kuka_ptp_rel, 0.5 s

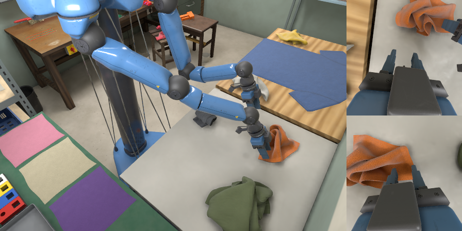R joints -28 53 22 -11 -46 22, 734 94 179, 51 11 -86, 21 -98 0, 40. L joints 5 13 105 2 -91 -5, 595 252 244, 45 0 -89, -1 -100 0, 44. Torso joints 661. Base. Camera 780 -615 1047, -44 53 -72, 79 61 -3

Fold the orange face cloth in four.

R: PTP_REL {A1 -0.04, A2 6.34, A3 -14.28, A4 -1.93, A5 7.75, A6 2.59}
